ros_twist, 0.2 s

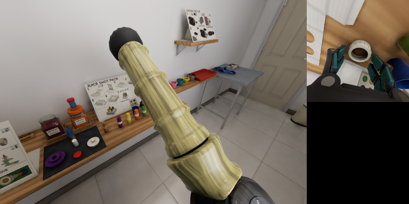R 821 -535 32, 33 7 -94, -21 98 0, 71. Base. Head -39 34. Camera 119 -57 636, 64 -52 -56, -63 -78 0

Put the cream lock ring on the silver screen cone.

twist: {linear: {x: -0.002, y: 0.001, z: -0.003}, angular: {x: 0.00, y: 0.00, z: 0.00}}
gripper: {position: 0.074}
cmd_vel: {linear: {x: 0.000, y: 0.000}, angular: {z: 0.00}}
head: {pan: 0.00, tilt: 0.00}
